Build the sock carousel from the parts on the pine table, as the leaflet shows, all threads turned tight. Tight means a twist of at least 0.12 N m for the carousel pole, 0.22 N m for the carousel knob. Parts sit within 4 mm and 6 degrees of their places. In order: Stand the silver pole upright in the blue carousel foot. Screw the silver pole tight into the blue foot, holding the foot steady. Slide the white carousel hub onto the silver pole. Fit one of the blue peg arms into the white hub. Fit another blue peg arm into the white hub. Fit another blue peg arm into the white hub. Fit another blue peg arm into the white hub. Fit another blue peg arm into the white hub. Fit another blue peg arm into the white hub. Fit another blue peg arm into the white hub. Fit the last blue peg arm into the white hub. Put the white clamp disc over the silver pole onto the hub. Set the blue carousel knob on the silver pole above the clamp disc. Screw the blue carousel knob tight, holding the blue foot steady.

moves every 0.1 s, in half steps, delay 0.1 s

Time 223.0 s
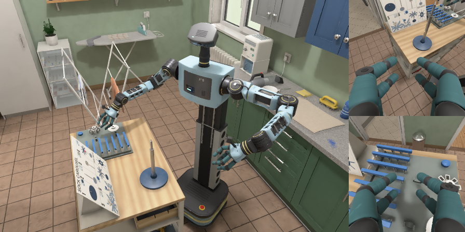C535 R374757589440566454443506582036t519474631i519526631m481526631r481474631e463718667 L549707453424564511515500599034t518525631i519475631m481475631r481525631e637668508

R396502581510548500500
R402512577510546500500
R424536562507534500500
R447554543504522502500
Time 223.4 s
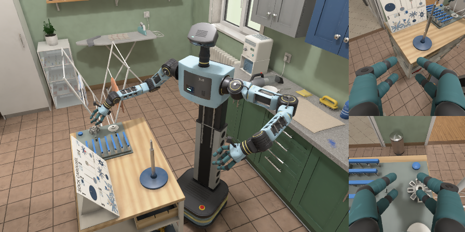C535 R356758603431568475467501594036t519474631i519526631m481526631r481474631e458719660 L548708453424564511515500599034t518525631i519475631m481475631r481525631e637668508

R473548524e489506478
hold
hold
hold
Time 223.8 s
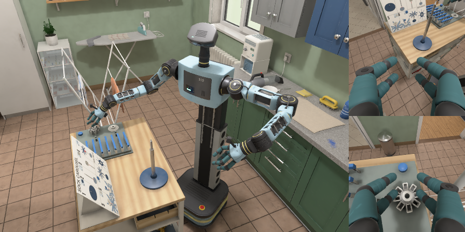C535 R349765609429568483476500597036t519474631i519526631m481526631r481474631e455720655 L548708453424565511515500599034t518525631i519475631m481475631r481525631e637668508

hold
hold
hold
L501500504
hold
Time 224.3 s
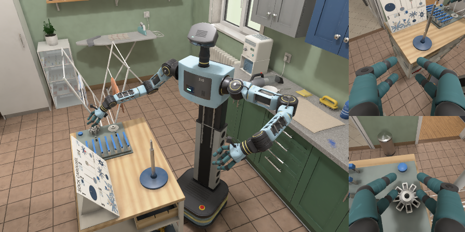C535 R349766609429568483476499597036t519474631i519526631m481526631r481474631e455720655 L548708453424564512515500599034t518525631i519475631m481475631r481525631e637668508

hold
hold
R501520502i500499500
R502538503499502498500t500503500i500494499m500495500r500506499
R504548502t500502500i500498500m500498500r500502500
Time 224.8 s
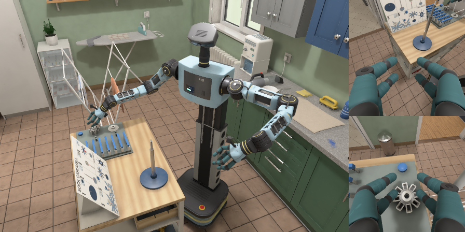C535 R349766609429568483476499597036t519474631i519526631m481526631r481474631e455720655 L548708454424564511515500599034t518525631i519475631m481475631r481525631e637668508

R504542502t500504499i500493498m500494499r500507498
R503526500t500504500i500496500m500496500r500504500
R501514502t500504500i500496500
Rt500503501i500497501m500497501r500503501
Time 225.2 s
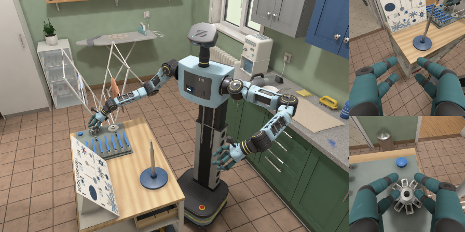C535 R350774609429569483477500597026t519478630i519520630m481521630r481480630e456722652 L548708454424565511515500599034t518525631i519475631m481475631r481525631e637668508

Rt500504501i500496501m500497501r500503501
Rt500504500i500496500m500499500r500499500
Rt500506500i500495500m500501500
Rt500506500i500495500
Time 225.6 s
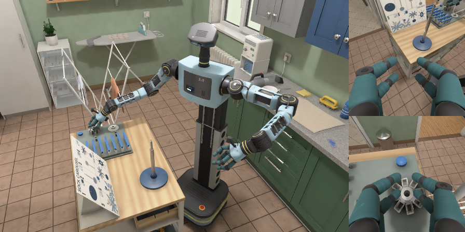C535 R350774609429569483477500597017t519483631i519516631m481520631r481480631e456722652 L548708454424564511515500599034t518525631i519475631m481475631r481525631e637668508

Rt500505500i500495500
Rt500506500i500495500
Rt500506500i500495500
Rt500506500i500495500
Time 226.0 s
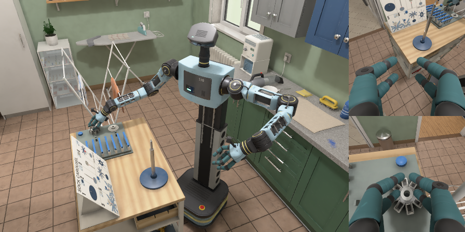C535 R350774609429569483477500597005t519490631i519511631m481521631r481479631e456722652 L548708454424564512515500599034t518525631i519475631m481475631r481525631e637668508

Ri500495500
Rt500509496i500487494m500485495r500514496
Rt500502499i500496499m500495499r500504500
Rt500502499m500499500r500500501
